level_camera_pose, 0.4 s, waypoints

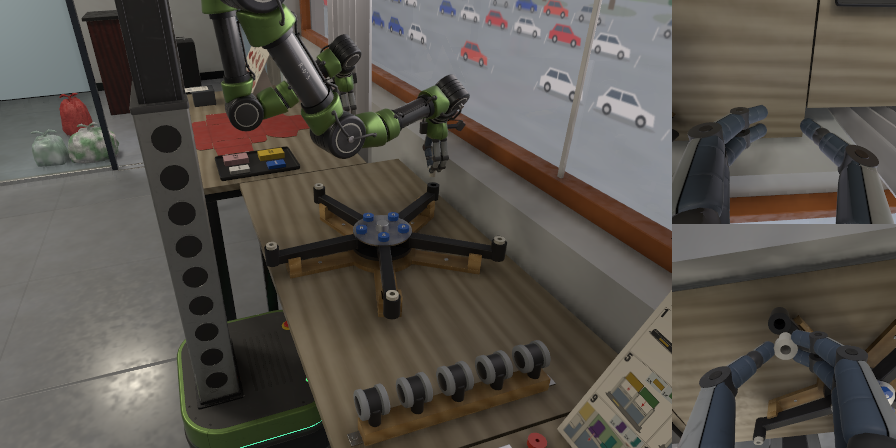R 264 589 1337, 0 100 -3, 27 -3 -96, 17, tips 0 -18 145, 12 16 146, -12 16 146. L 23 518 1611, 9 99 8, -21 -6 98, 36, tips 0 27 145, 12 -26 146, -12 -27 147. Base. Camera 740, -2 50 86, 100 3 0
R566647584500600497527497404017t500500500i500500500m500500500 L506630653509599508479494598036t500500500i500500500m500500500 B500500500

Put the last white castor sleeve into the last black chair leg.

R566654587500600497528497404002t500509497i500492497m500492497 L506630653509599508479495598036m500499500
